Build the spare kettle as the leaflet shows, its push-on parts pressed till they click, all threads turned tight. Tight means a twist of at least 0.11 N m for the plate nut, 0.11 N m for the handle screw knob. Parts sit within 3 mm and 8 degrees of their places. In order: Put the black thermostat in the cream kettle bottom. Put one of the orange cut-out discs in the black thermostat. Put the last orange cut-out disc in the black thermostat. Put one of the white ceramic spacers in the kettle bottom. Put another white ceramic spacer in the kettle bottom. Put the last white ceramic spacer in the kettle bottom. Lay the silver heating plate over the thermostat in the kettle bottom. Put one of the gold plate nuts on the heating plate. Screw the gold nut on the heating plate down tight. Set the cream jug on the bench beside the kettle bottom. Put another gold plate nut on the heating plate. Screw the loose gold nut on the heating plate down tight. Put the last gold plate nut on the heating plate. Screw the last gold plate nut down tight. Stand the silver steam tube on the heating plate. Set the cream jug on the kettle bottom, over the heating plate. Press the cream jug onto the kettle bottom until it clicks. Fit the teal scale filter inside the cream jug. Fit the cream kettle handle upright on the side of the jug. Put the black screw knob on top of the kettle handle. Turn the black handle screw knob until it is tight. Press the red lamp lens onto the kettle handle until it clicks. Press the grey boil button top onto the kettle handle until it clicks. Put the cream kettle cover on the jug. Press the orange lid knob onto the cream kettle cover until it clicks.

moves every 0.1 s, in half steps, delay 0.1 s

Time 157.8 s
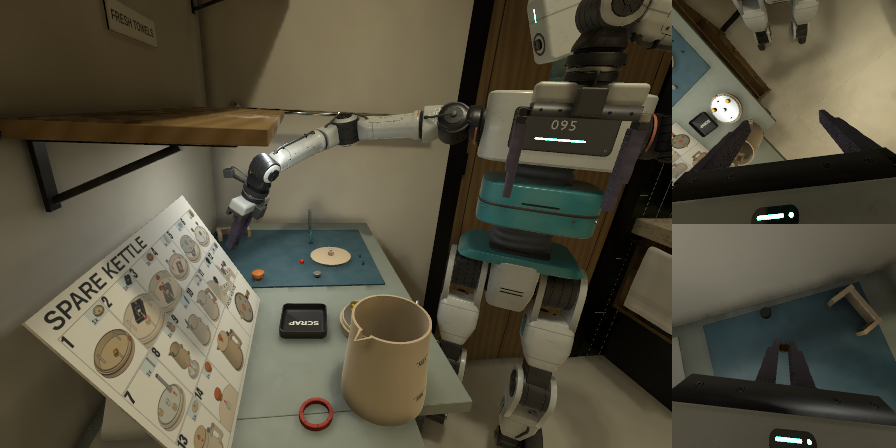C521 R431602471457590513529500596017e510520512 L591534380500600500591500460128e664483374

R594496419500460498500
R594496417500460498500
R592494417500460498500
R592492417498460498500
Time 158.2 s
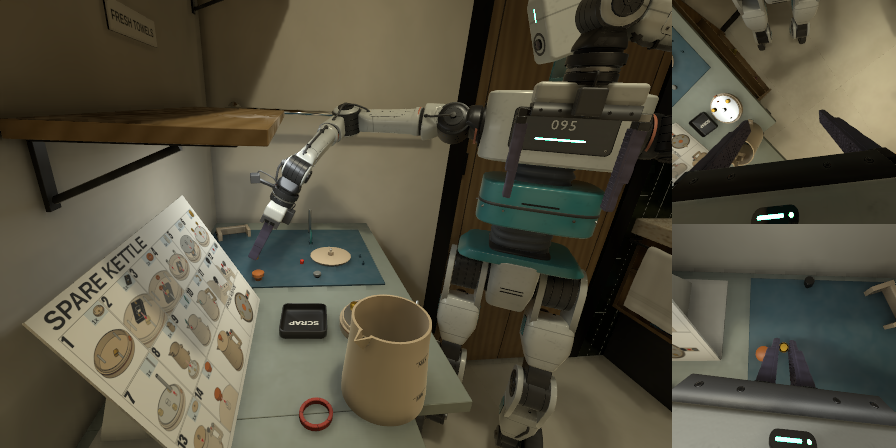C521 R452601453456590500499499600017e511513516 L591534380500600500591500460128e664483374

R594494417498460498500
R594494417500460498500
R594494417500460500500
R594492417500460500500
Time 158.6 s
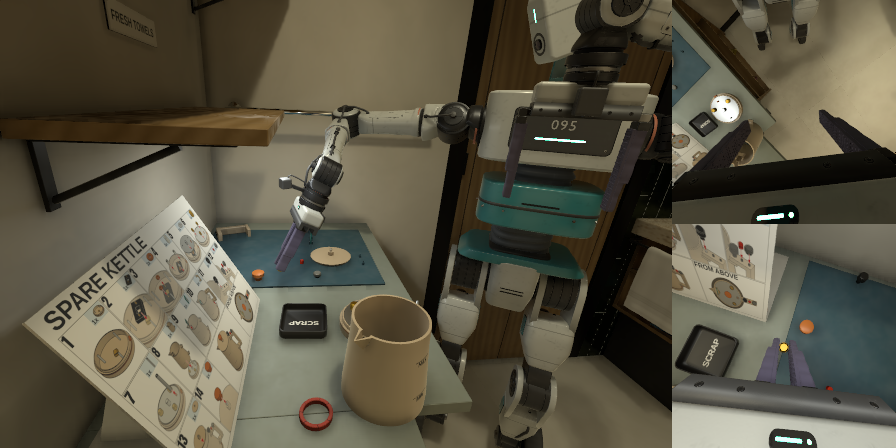C521 R472600435459590487469500595017e511514515 L591534380500600500591500460128e664483374

R594492419500460500500
R594494419500460498500
R594494419498460498500e496540460
R596494419498460500500
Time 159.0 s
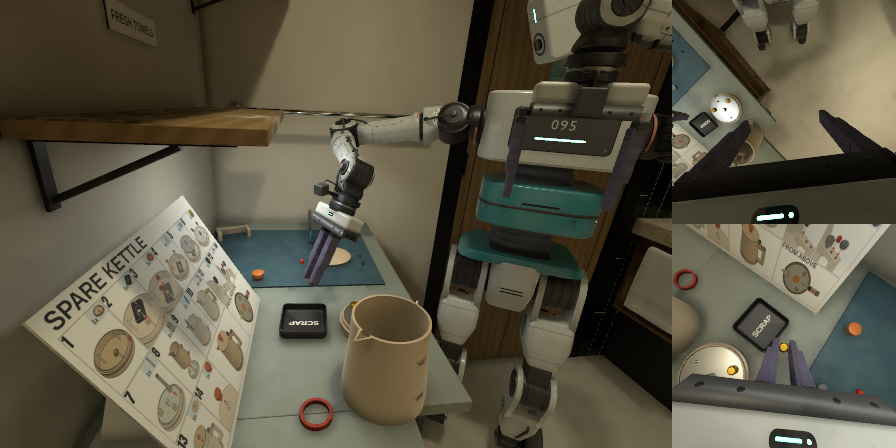C521 R493598418465590475442500582017e510524509 L591534380500600500591500460128e664483374

R596494419500460500500
R596494421500460500500
R592494423500462498500
R585496430500464498500
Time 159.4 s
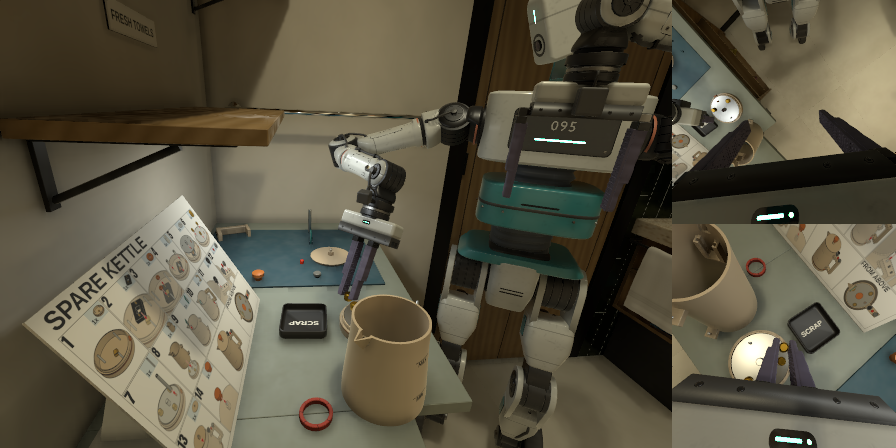C521 R514597400473590466420500561017e510534497 L591534380500600500591500460128e664483374

R565508447498470500500
R546520464498478500500
R525528481500486500500
R508526494500492500500
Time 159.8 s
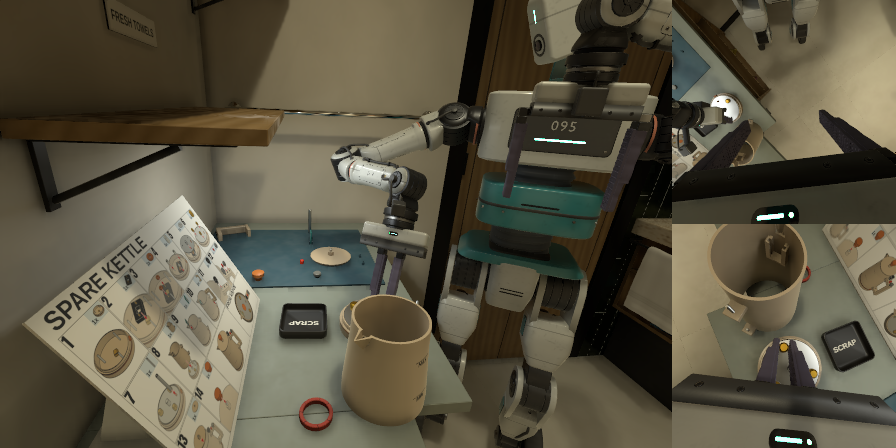C521 R527599390481590461410500543017e512541486 L591534380500600500591500460128e664483374

R502516500
R500506502
hold
hold
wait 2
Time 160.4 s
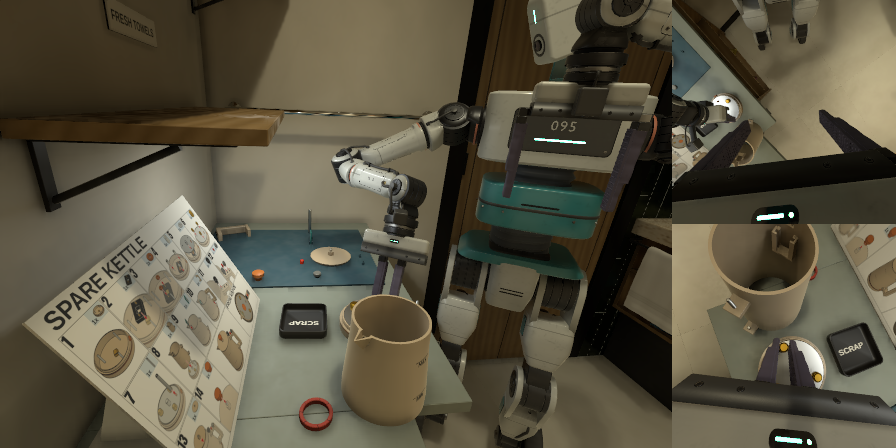C521 R528602389482590460409500541017e513542486 L591534380500600500591500460128e664483374

hold
R496502500
R492504502
R490504504
R490504504
R494510502
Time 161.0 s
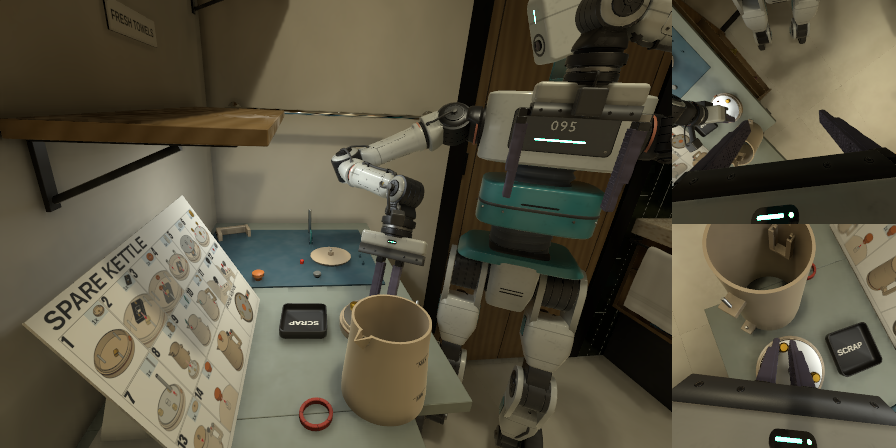C521 R526603390482590460409500541017e513542487 L591534380500600500591500460128e664483374

R498514500
R500516498
R500514500
hold
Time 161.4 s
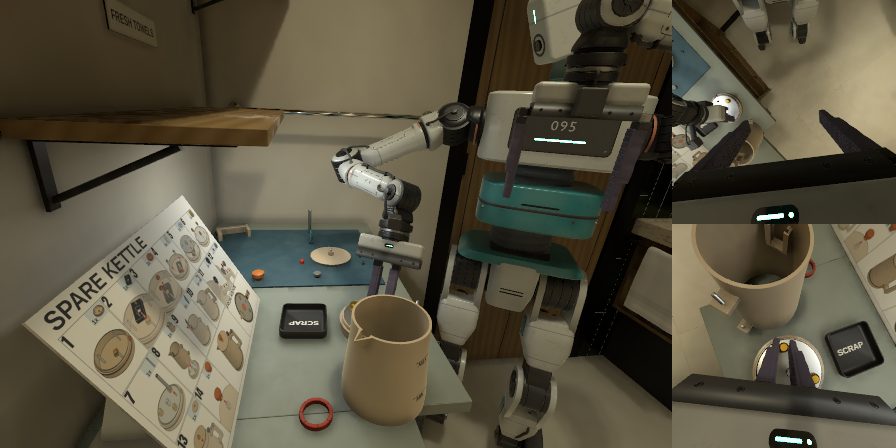C521 R526606390482590460409500541017e513543488 L591534380500600500591500460128e664483374

R500504500
hold
hold
R500500500
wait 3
R500500500500500500510
hold
hold
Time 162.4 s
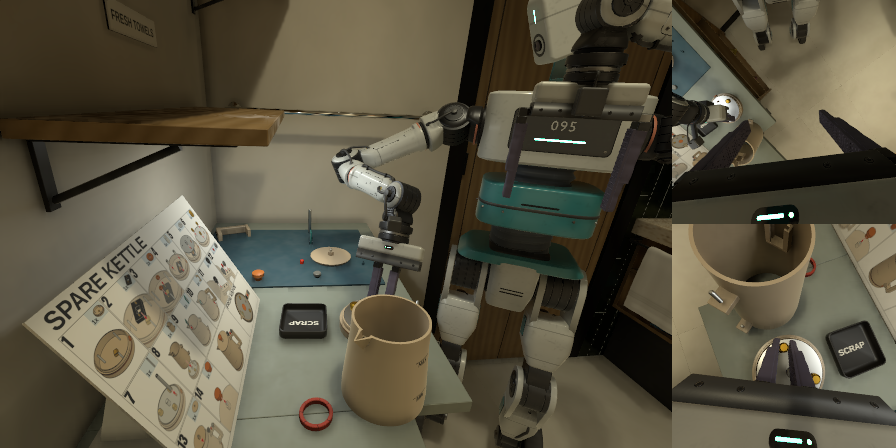C521 R526606390482590460409500541017e513543488 L591534380500600500591500460128e664483374

hold
hold
hold
R500500500506500498500
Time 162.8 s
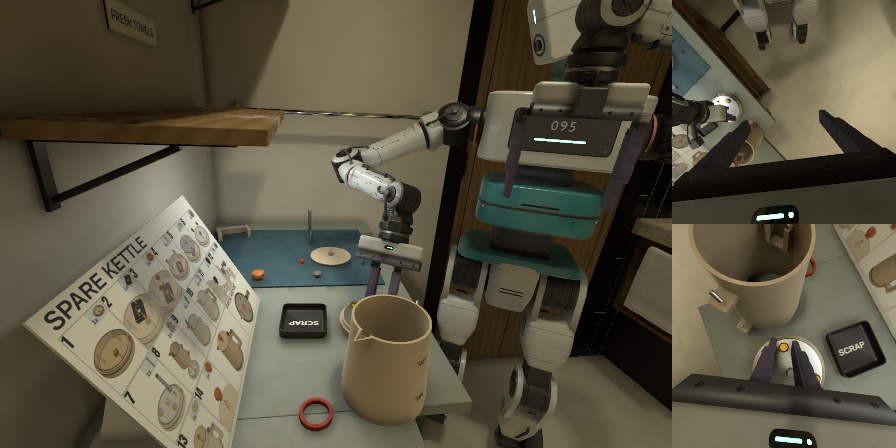C521 R526606390482590460409500541027e513543488 L591534380500600500591500460128e664483374

R500500502520500491500
R500500504531500484500
R502500502535500484500
R502502502537498484500
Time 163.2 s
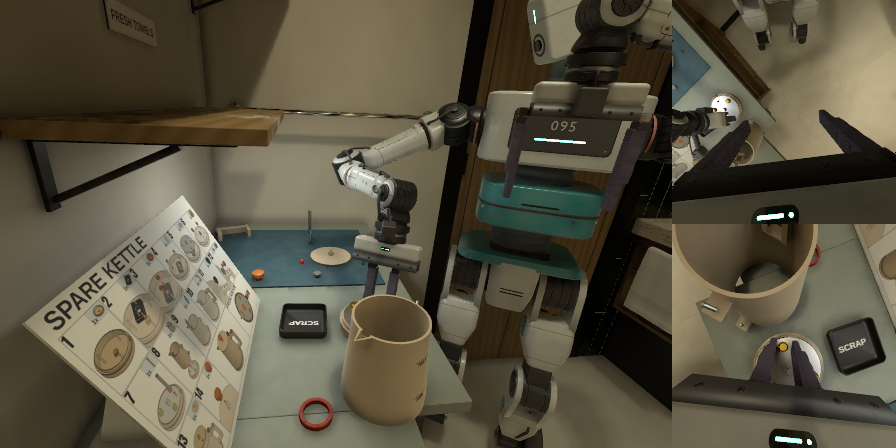C521 R525606390489596476409500541027e513543481 L591534380500600500591500460128e664483374

R502504504537500484500
R502504504531500486500
R502504502516500493500
R500502500504500498473
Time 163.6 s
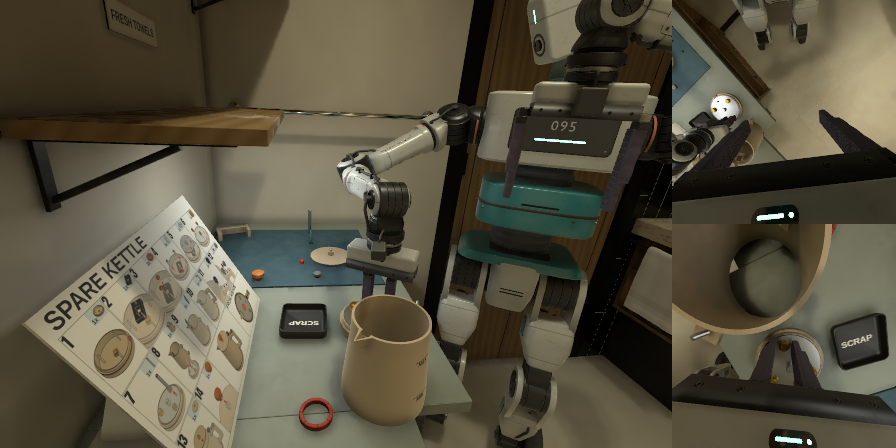C521 R526607391500600500409500541027e517543467 L591534380500600500591500460128e664483374

hold
hold
hold
hold
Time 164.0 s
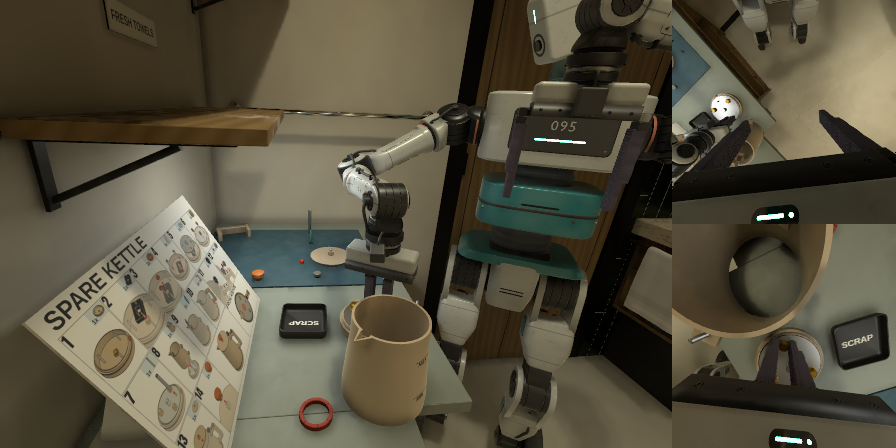C521 R526607391501600500409500541018e517543465 L591534380500600500591500460128e664483374

hold
R500500500500518500500
R500500500500560500500
R500500500500596502500
R500500500500610502500
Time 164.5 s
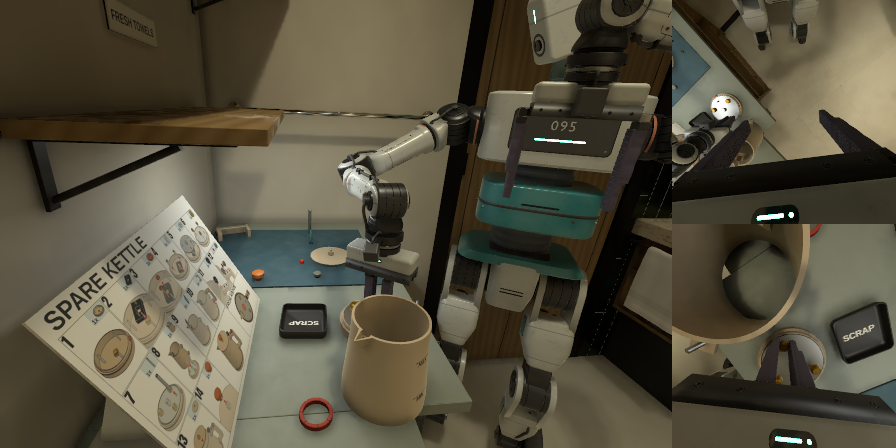C521 R526607391501600500419500558017e518544465 L591534380500600500591500460128e664483374

R500500500500612500500
R500500500500612500500
R500500500500612500500
R500500500500612500500
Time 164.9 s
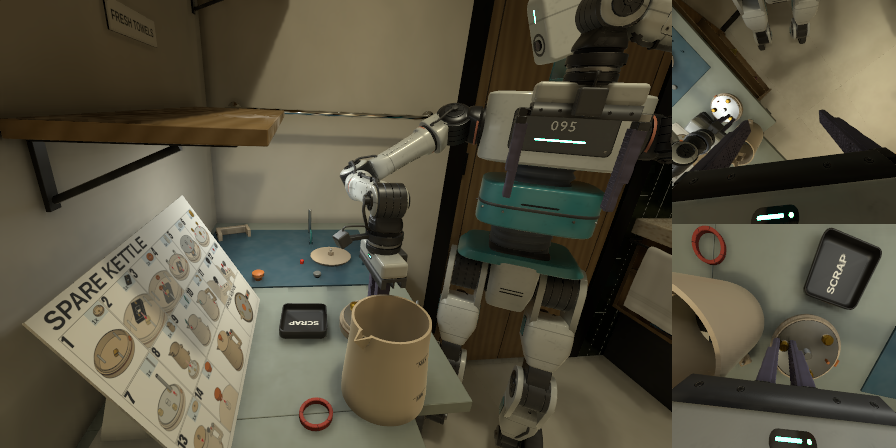C521 R526607391500600500489500599017e520547466 L591534380500600500591500460128e664483374

R500500500500612500500
R500500500500612500500
R500500500500612500500
R500500500500612500500
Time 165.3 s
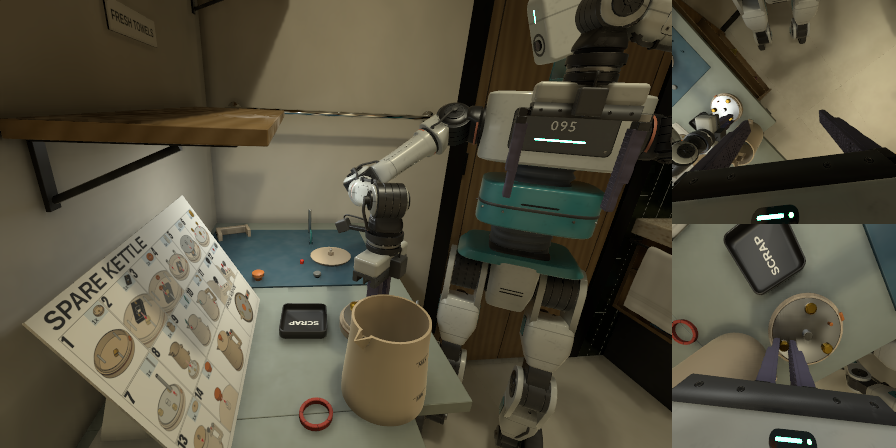C521 R526607391500600500567500574017e522552465 L591534380500600500591500460128e664483374

R500500500500612500500
R500500500500612500500
R500500500500612500500e512512495
R500500500500612500500e506506498
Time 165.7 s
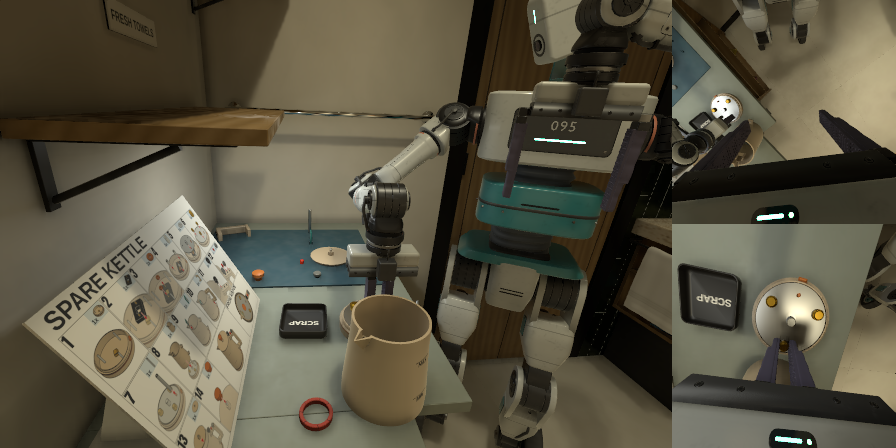C521 R526607391500600500600500500017e526557464 L591534380500600500591500460128e664483374

R500500500500612500500e500500500
R500500500500612500500e500500500
R498500500500612500500e500500500
R498500500500612500500e500500500
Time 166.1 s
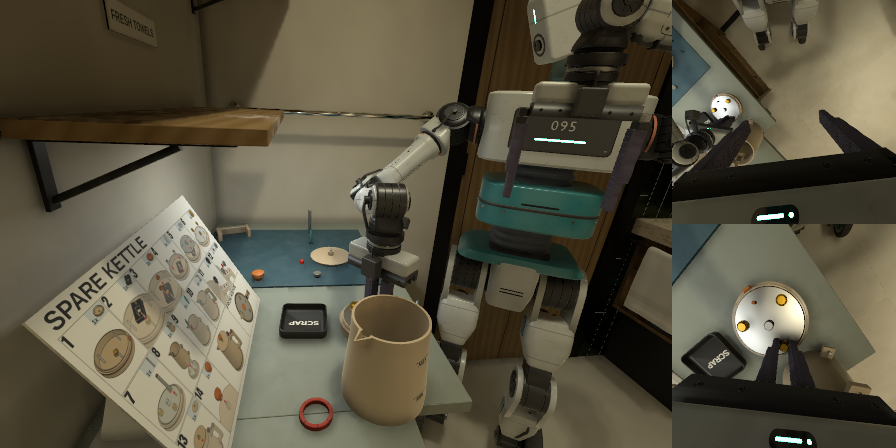C521 R526607391500600500566500425017e527557464 L591534380500600500591500460128e664483374

R498500500500612500500e500500500
R500500500500612500500e498498500
R500502500500612500500e502502500
R500502500500612500500e500500500
